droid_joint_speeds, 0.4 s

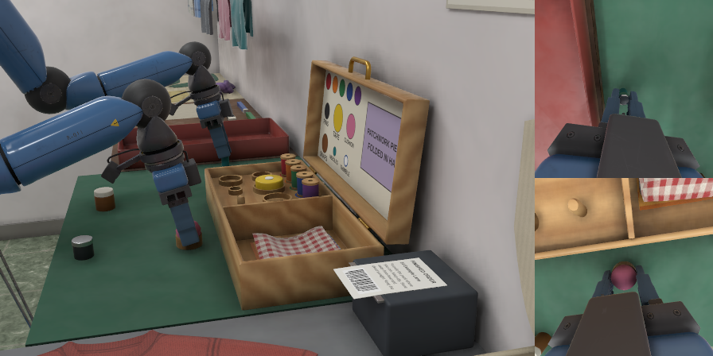R joints -14 3 105 -3 -96 11, 484 -123 787, 21 1 -98, 5 -100 0, 42. L joints 12 20 84 6 -91 -24, 599 307 802, 24 -5 -97, -21 -98 0, 18. Torso joints 642. Base. Camera 453 -1056 1177, 17 94 -31, 98 -19 -3

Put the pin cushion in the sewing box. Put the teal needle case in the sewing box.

[0.00, 0.14, 0.25, 0.00, -0.39, -0.01, 0.66, 0.00, 0.00, 0.00, 0.00, 0.00, 0.00, 1.00, 0.000, 0.000, 0.000, 0.000]
